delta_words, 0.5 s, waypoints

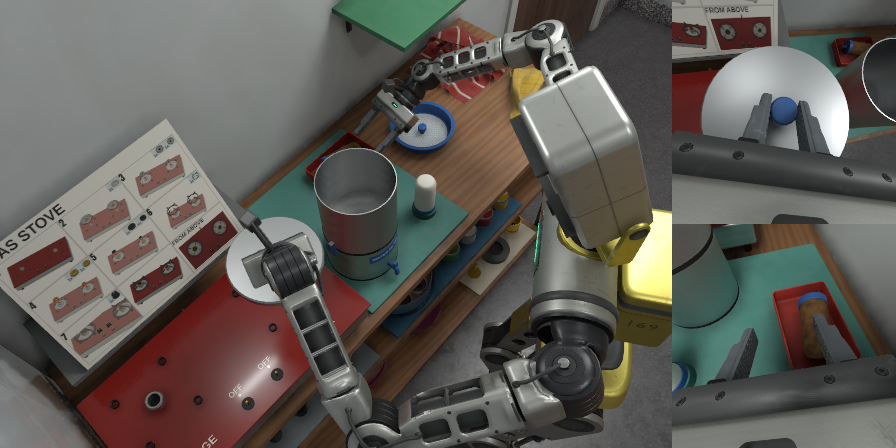R -22 1151 985, -70 55 -46, -63 -15 77, 64. L -198 918 540, -29 74 60, 90 0 43, 29. Base. Camera 1276, -8 84 54, 100 9 0

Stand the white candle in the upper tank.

R right 74 up 47 near 47 tipaway 19 ccw 11 tipright 5 open 6 L left 1 up 1 tipaway 1 tipleft 1 close 10 B500500500
